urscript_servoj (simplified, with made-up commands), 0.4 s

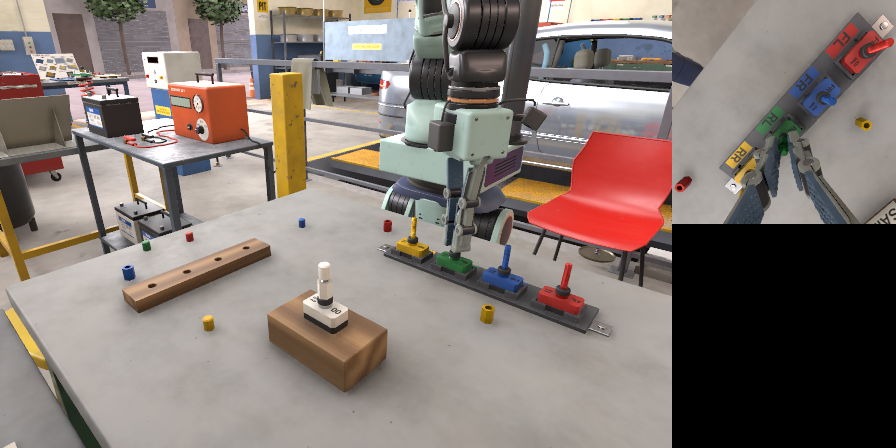R joints -14 26 26 111 -15 46 -98, 393 263 945, 0 0 -100, 55 84 0, 13. Torso joints 358. Base. Camera 917 512 1201, -67 -63 -39, -68 73 -1
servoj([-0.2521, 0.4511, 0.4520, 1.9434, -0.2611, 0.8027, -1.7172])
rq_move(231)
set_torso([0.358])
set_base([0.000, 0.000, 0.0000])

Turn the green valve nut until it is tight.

servoj([-0.4251, 0.4267, 0.2444, 1.9409, -0.1411, 0.7905, -0.8787])
rq_move(255)
set_base([0.000, 0.000, -0.0001])
